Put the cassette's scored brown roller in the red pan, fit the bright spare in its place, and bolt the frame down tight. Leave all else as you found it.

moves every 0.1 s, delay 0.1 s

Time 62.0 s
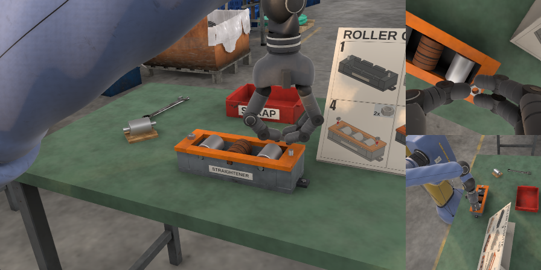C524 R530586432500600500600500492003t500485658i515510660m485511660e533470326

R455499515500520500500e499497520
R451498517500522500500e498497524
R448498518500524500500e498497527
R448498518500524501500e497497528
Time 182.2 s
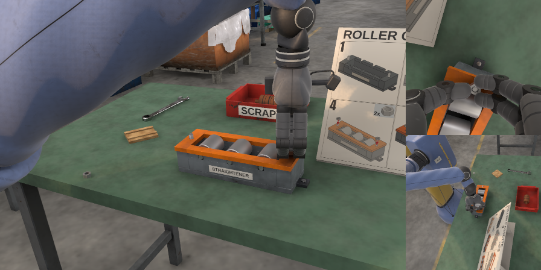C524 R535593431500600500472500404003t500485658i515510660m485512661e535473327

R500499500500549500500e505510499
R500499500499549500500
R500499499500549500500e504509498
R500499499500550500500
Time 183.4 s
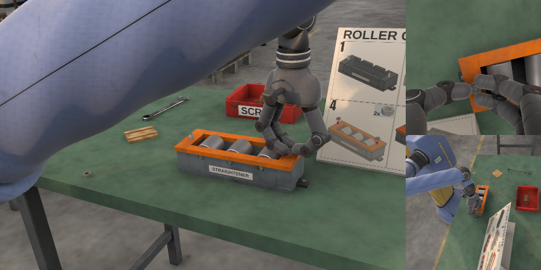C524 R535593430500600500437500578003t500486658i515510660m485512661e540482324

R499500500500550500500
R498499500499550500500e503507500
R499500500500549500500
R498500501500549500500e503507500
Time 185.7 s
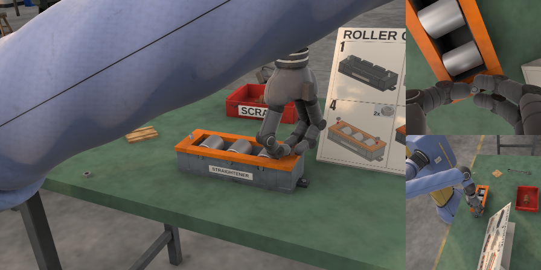C524 R535593431500600500583500556004t500484658i515510660m485511661e542487324

R499500499500495500500t500496500i500505500m500505500e498495500
R498499499500493499500t500494500i500508500m500507500
R498498500500486500500t500497500i500508500
R499498500500477500500t500499500i500505500
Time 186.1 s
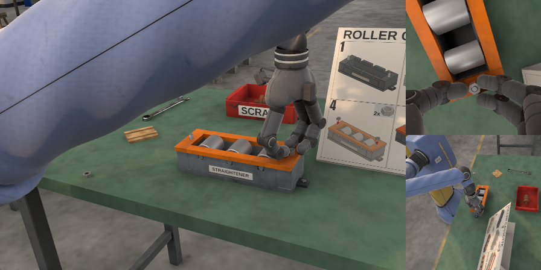C524 R535593430500600500577500564015t500479658i515516660m485517661e541484324

R500499500500465500500t500501500i500502500e499498499
R499499499500456500500
R499498499500452500500e497495499
R500498500500452500500
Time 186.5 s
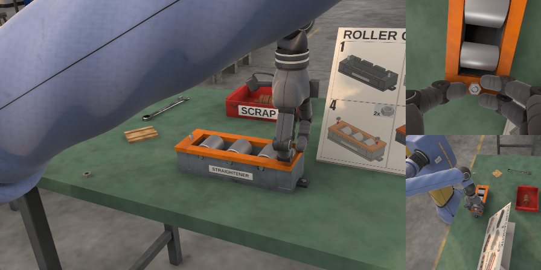C524 R535593430500600500533500594017t500480658i515519660m485519661e540482324

R500498500501452500500e497495501
R500498501501451500500
R500498500500451500500
R500499500500452499500
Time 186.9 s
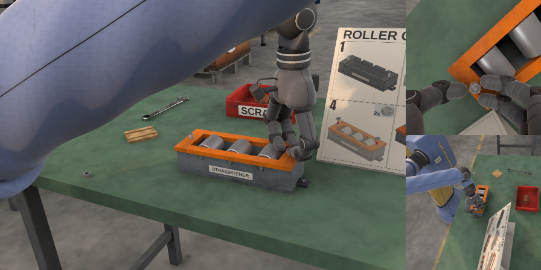C524 R535593430500600500464500593017t500480658i515519660m485519661e539480324

R499499501500454499500
R499498501500455500500
R499498501500453500500
R499498501500452500500e498496501
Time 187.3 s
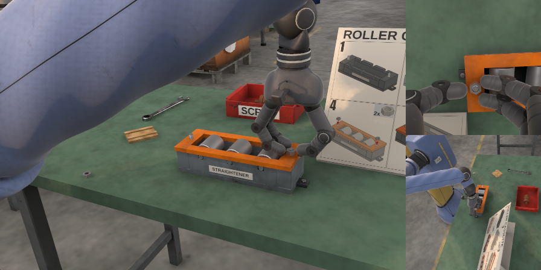C524 R536593431500600500413500549017t500480658i515519660m485519661e538479325

R499499501500452500500
R499498501500451500500e497493502
R498499501500452500500
R498498501501452500500e496493502
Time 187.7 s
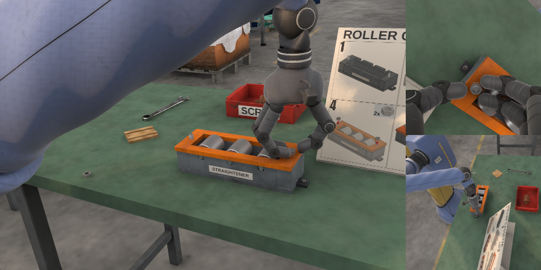C524 R536593431500600500402500480017t500480658i515519660m485519661e537476326

R498499501501451500500
R498498501500452499500
R498499501500451499500e496493503
R498498501500450500500
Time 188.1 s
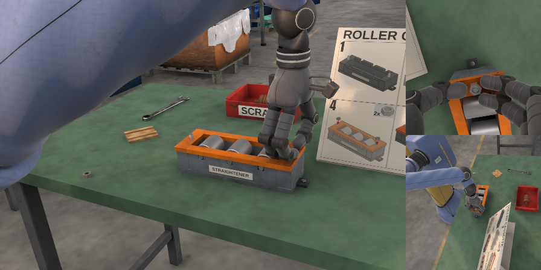C524 R536593431500600500438500421017t500480658i515519660m485519661e535473327

R498498500500449500500e495492501
R497498500500449500500
R497498500500450500500e495492502
R497498500501450500500
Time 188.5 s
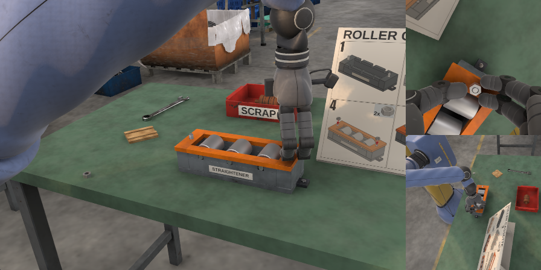C524 R535593431500600499508499400017t500480658i515519660m485519661e532469329

R498498500501450500500e495492501
R498499498500449500500
R498498499500449500500
R498498499500449500500e494492503
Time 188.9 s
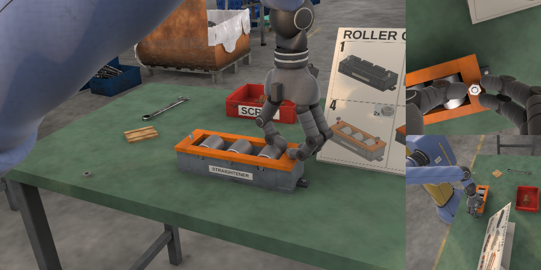C524 R535593431500600500573500432017t500480658i515519660m485519661e530464329

R498498500500458500500
R498498499500479500500
hold
R499499500
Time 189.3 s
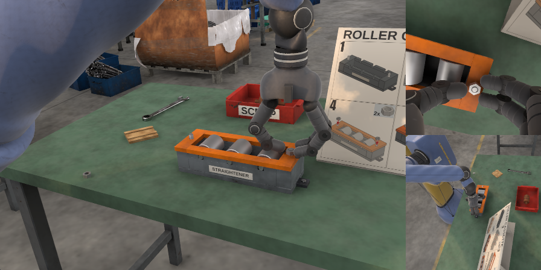C524 R534593431500600500596500473017t500480658i515519660m485519661e527461330

R499499500500500500500
hold
R498498500
hold
Rt500504500i500497500m500496499
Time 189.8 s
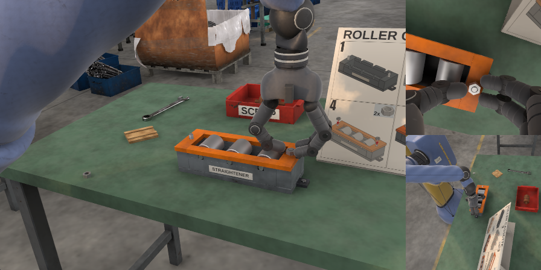C524 R534593431500600500596500473017t500480658i515519660m485519661e528461330

R499499500500501499500t500505500i500495500m500494499
R499499501500503500500t500505500e507509498
R498498501500504500500t500504500i500495500m500495500e510514496
R499499500500505500500t500498500i500495500m500495500e511516495
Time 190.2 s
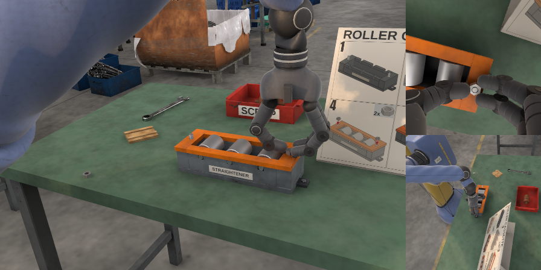C524 R534593431500600500596500471008t500484658i515515660m485514660e528462330

R499499500500512500500i500495500m500495500e512519495
R499499500500520500500i500495500m500495500
R499499501500532500500t500501500i500500499m500499499
R499499502500543500500t500504499i500500499m500498498
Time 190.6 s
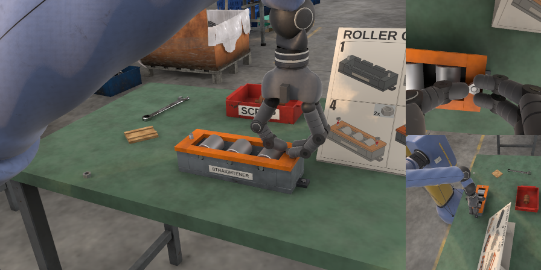C524 R535593431500600500587500450005t500482659i515509660m485511661e532468328

R499499502500549500500t500505498i500499499m500496497e507511499
R499499501499549500500t500505498i500498499
R500499501499549499500m500494497
R500499501500550499500i500496499m500493497e506510499
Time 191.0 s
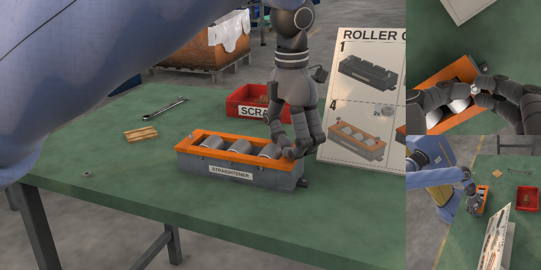C524 R535593431500600500534500406004t500485658i515510659m485512661e535472327

R500499501500549500500m500494497
R500500500500549500500e505510499
R500500500500550500500m500493496
R500500500500549500500e505510498
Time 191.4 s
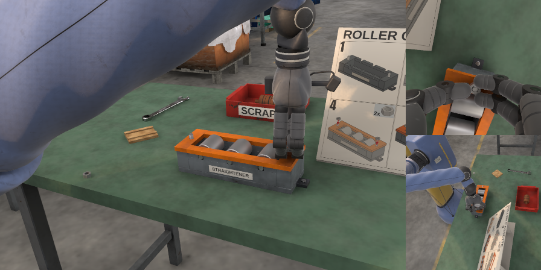C524 R535593431500600500463500407003t500485658i515510660m485512661e537476326

R500500500500549500500
R500500500499549500500e505509499
R500500500500549500500
R500500500500549500500e504508498
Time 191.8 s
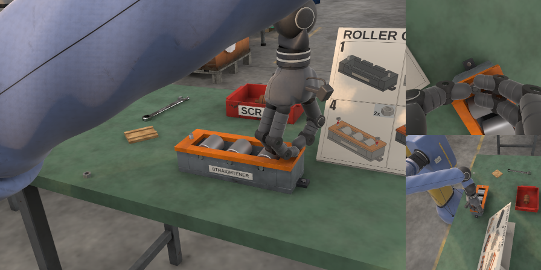C524 R536593431500600500411500454003t500485658i515510660m485512661e538479325

R500500499500550500500
R500500499499550500500
R499500500499549500500e504508499
R499500500500550500500
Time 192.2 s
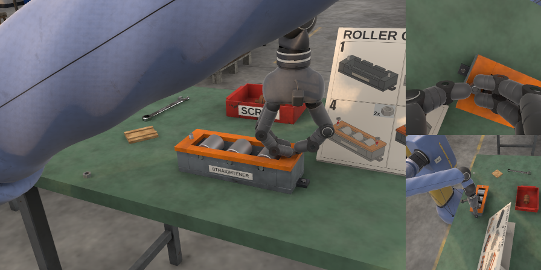C524 R536593431500600500403500524003t500485658i515510660m485512661e540482324

R499500500500549499500e503507499
R499500499500550500500
R499500500500550500500e504509499
R499500500500550500500
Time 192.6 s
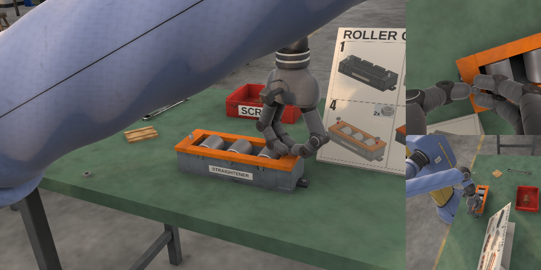C524 R535593430500600500444500583003t500485658i515509660m485512661e541485324

R499500500499549500500e503506500
R499500500500550500500
R498500500500550500500e503507499
R498500500500550500500
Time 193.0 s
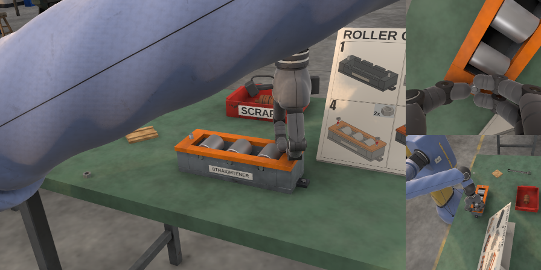C524 R535593430500600500512500599003t500485658i515509660m485512661e542487324

R498500500500549500500e503507500
R498500500500549500500
R498500500500545500500e502506500
R499500500500527500500
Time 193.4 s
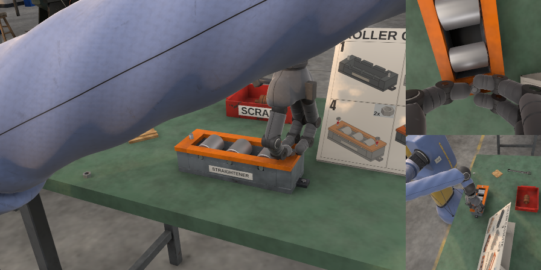C524 R534593430500600500574500567003t500485658i515509660m485512661e543489324

R499500500500510500500
hold
hold
R499500500500498500500t500503499i500498498m500496497e499498501
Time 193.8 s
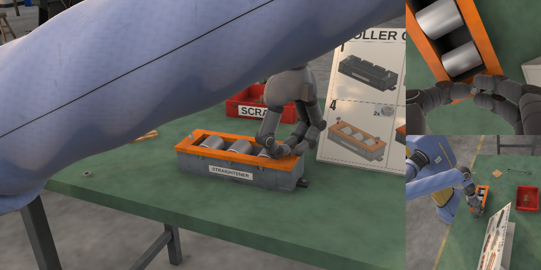C524 R534593431500600500584500554003t500484658i515509660m485511661e543490324

R499500500500496500500t500501500i500499500m500499500e497494501
R499500500500495500500t500499500i500501500m500501500e496491501
R499500499500495500500t500497500i500503500m500503500e496491500
R499500499500495500500t500496500i500504500m500504500e498496500
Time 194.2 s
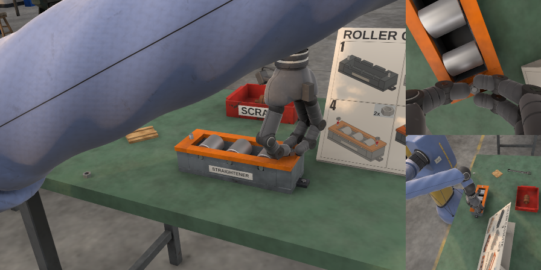C524 R535593431500600500582500558004t500484658i515509660m485512661e542487324

R499499499500494500500t500495500i500506500m500506500
R499498500500486499500i500509501m500506500
R498498500500477499500t500500501m500504499
R498498499500465500500i500504500e499498500
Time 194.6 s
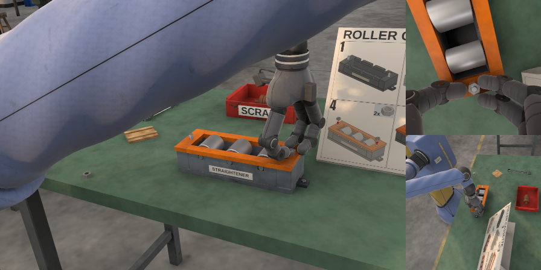C524 R535593430500600500572500570016t500479658i515517660m485518661e541485324

R500498499500456500500i500501500
R500498499500451500500i500499500e498496500
R500499500500451500500
R500499501500450500500e498495501
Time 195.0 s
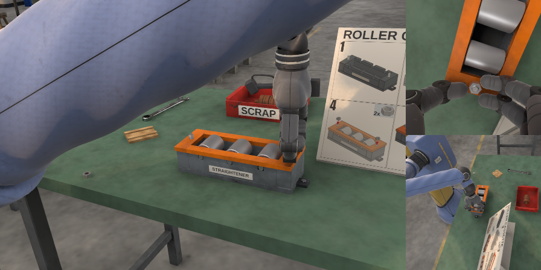C524 R535593430500600500516500599016t500480659i515519660m485519660e540483324

R500499500500450500500
R499498500500451500500m500499500e497494500
R499498500500453500500
R500498501500454500500e498495501
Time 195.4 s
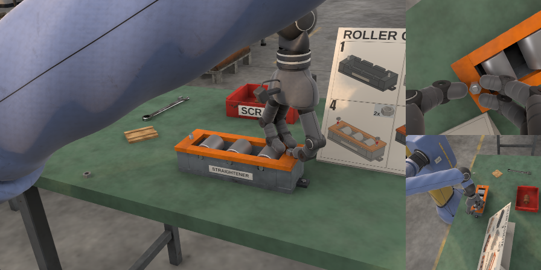C524 R535593430500600500447500585016t500480659i515518660m485519660e539481324

R500499501500454500500e501501500
R499498501500453499500
R499499501500452499500
R499498501500451500500e498496501
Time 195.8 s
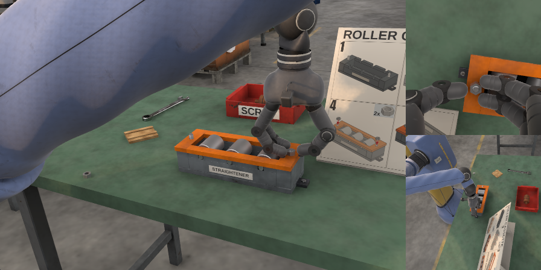C524 R536593431500600500405500532016t500480659i515518660m485518660e538479325

R499498501500450500500
R498498501501451500500e497494501
R498499501500451500500
R498499501500451500500e497494502
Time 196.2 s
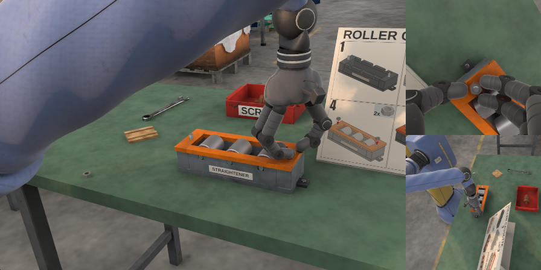C524 R536593431500600500408500461016t500480659i515518660m485518660e537477326

R498499501500450500500
R497498501501451500500e496493501
R497498500500451500500
R498498500500451500500
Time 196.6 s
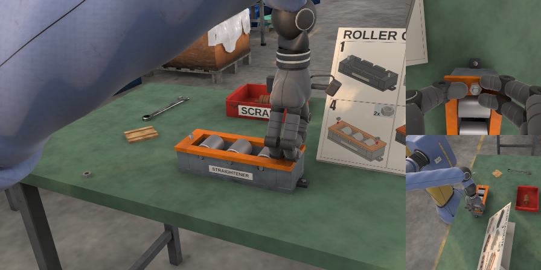C524 R535593431500600500458500409016t500480659i515518660m485518660e535473327

R498498500500451500500e496494501
R498498500501452500500
R497498500501451500500e495492501
R497499499500451500500
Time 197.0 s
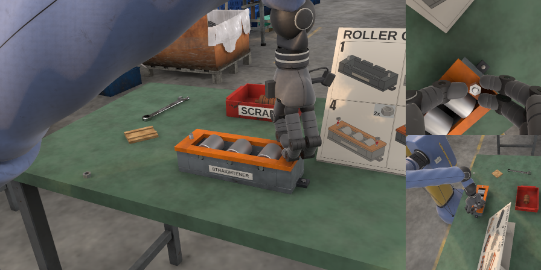C524 R535593432500600500527500404016t500480659i515518660m485518660e533470328

R497498500500450500500
R498498500500451500500e496493501
R499499499501450500500
R498498499501454500500e495492501
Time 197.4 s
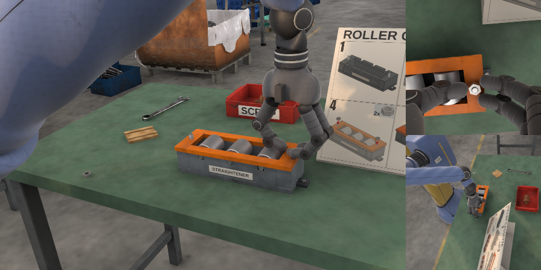C524 R535593431500600500584500446016t500480659i515518660m485518660e531466329

R499498499500471499500
R498498500
R498500499500499500500
R499499499
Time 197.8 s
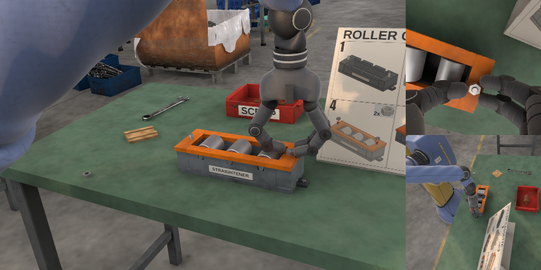C524 R534593431501600500598499479016t500480659i515518660m485518660e529463330

hold
Rt500504500i500496500m500496500
R498498501500501500500t500505500i500495500m500495500e504507499
R498499501500503500500t500505500i500495500m500495500e507511498
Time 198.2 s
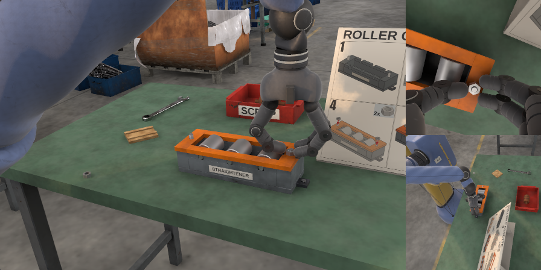C524 R534593431500600500598500478012t500482659i515517660m485516660e529463329

R499499500500504500500t500504500i500495500m500495500e506510498
R499498500500506500500t500498500i500495500m500495500
R499499500500513500500i500495500m500495500
R499499501500521500500t500500499i500498500m500498500
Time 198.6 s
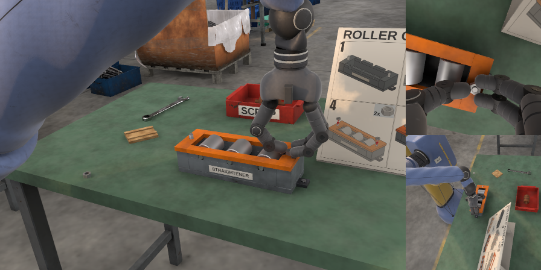C524 R534593431500600500596500471005t500484659i515511660m485511660e530466328

R499499501500533500500t500504498i500500499m500499499
R499499502500544500500t500507497i500499498m500497497e506509500
R500499501499549500500t500507497i500498498m500495496
R500499501499550500500
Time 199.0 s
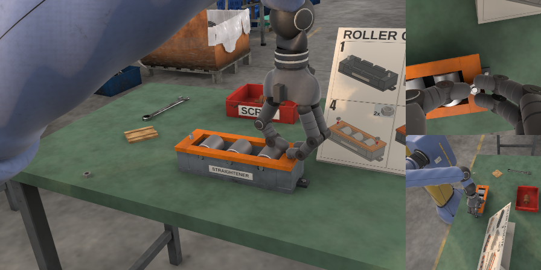C524 R535593431500600500568500427003t500485658i515510659m485512661e532468328

R500499501500550499500i500497498m500493496e506510498
R500499501500549499500
R501499500500549500500
R501499500500550500500e506511497
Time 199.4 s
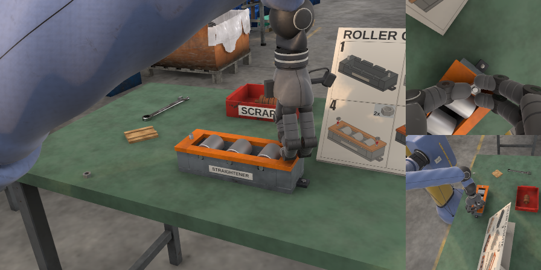C524 R535593431500600500503500400003t500486658i515510659m485513661e534472328

R501499500500550500500
R500499500500550500500e505509499
R500499500500549500500
R500499499500549500500
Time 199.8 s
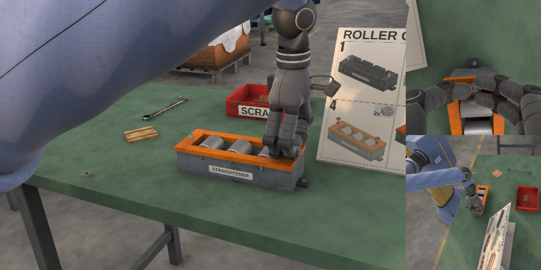C524 R535593431500600500435500424003t500486658i515510659m485513661e537476326

R500499499500549500500e505510497
R500499499499549500500
R499499499499549500500e504507500
R499499499500549500500
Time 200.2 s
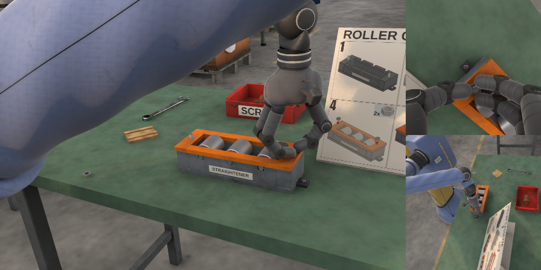C524 R536593431500600500401500486003t500486658i515511659m485513661e538479325

R499499499500549499500i500496499m500491495e504508498
R499499499500549499500
R499499500500550500500e503508499
R499499500500550500500
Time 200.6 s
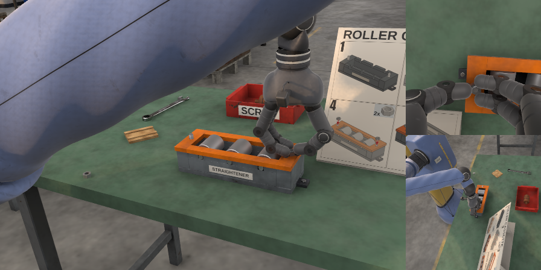C524 R536593430501600500416500555003t500486658i515510660m485513661e540482324

R499499500500550500500
R499499500500549500500e504508499
R499499500500550500500
R499499500500550500500t500504498i500496498m500491494e503507499
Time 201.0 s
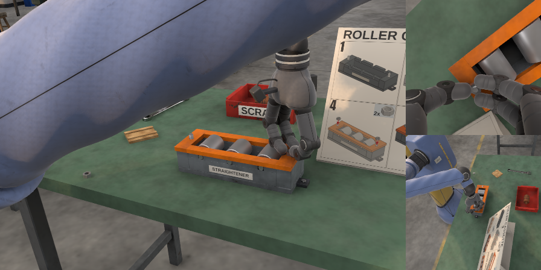C524 R535593430500600500474500597003t500486658i515510660m485512661e541485324

R499499500500548500500
R499499500500535500500
R500499500500516500500
R500499500500504500500
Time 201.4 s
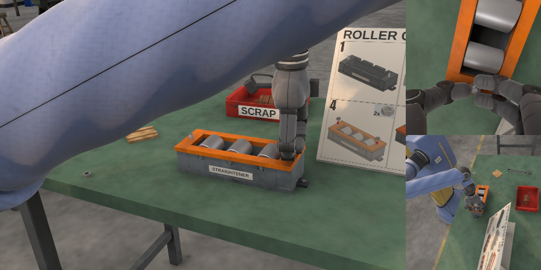C524 R535593430500600500531500595003t500486658i515510660m485512661e542487324

hold
Rt500504499i500497499m500492495
R500498500t500502500i500499500m500496498e498495500
Rt500499500i500501500m500501500e496491500
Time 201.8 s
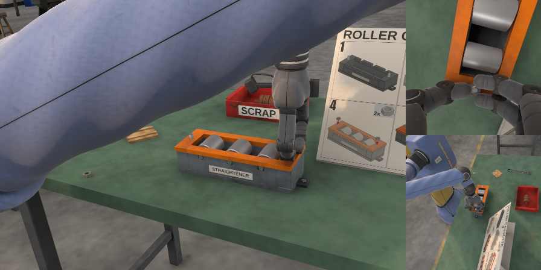C524 R535593430500600500532500595003t500485658i515510660m485512661e542488324

R500498500t500498500i500502500m500502500e496491500
R500497500t500497500i500504500m500504500e496492500
Rt500496500i500504500m500505500e497494500
R498497499t500496500i500508500m500506500
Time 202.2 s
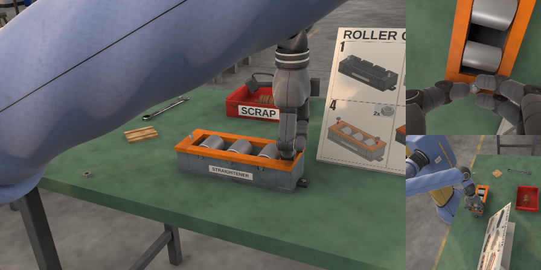C524 R535593430500600500533500595008t500483659i515512660m485514660e540483324

R498493499m500504500
R497487500500499500500i500504500
R488481502500492500500
R475478505500481500500
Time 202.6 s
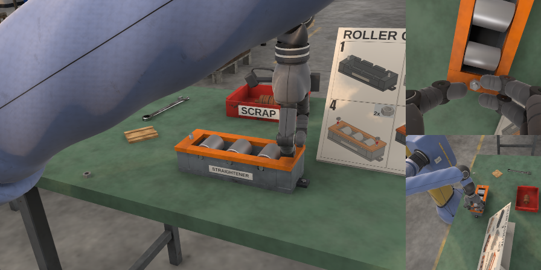C524 R534590430500600500531500595017t500480658i515519660m485519660e539481323

R461481508500475500500e492483510
R452487510500475500500e492483516
R447493510500477500500e493487519
R446497510500478500500e494490521
